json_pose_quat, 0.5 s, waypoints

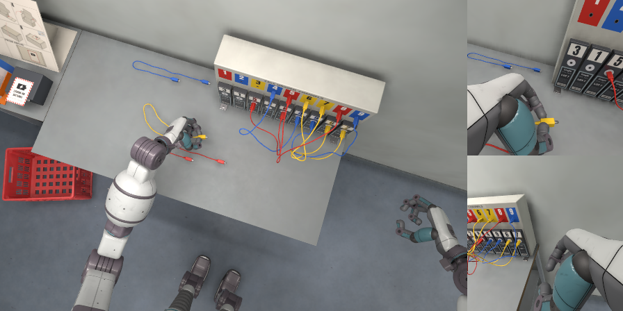R 651 -402 263, -9 59 -80, 100 5 -7, 13, tips 24 35 133, 26 82 135, 9 55 93. L 635 284 102, 15 -61 -78, -81 -53 26, 0, tips 24 -44 133, 27 -72 135, 9 -56 79. Base. Camera 463 57 1286, 14 7 -99, 43 -90 -1
{"right": {"position": [0.651, -0.402, 0.263], "rotation": [0.250, -0.662, -0.680, -0.192], "gripper": 0.013, "thumb": [0.024, 0.035, 0.133], "index": [0.026, 0.082, 0.135], "middle": [0.009, 0.055, 0.093]}, "left": {"position": [0.635, 0.284, 0.102], "rotation": [0.255, 0.848, -0.412, 0.212], "gripper": 0.000, "thumb": [0.024, -0.044, 0.133], "index": [0.027, -0.072, 0.135], "middle": [0.009, -0.056, 0.079]}, "base": [0.000, 0.000, 0.000]}

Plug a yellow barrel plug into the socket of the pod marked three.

{"right": {"position": [0.651, -0.403, 0.263], "index": [0.025, 0.083, 0.135], "middle": [0.008, 0.054, 0.093]}, "left": {"position": [0.657, 0.267, 0.116], "rotation": [0.276, 0.905, -0.238, 0.220], "thumb": [0.026, -0.059, 0.126], "index": [0.030, -0.057, 0.127], "middle": [0.009, -0.055, 0.079]}}
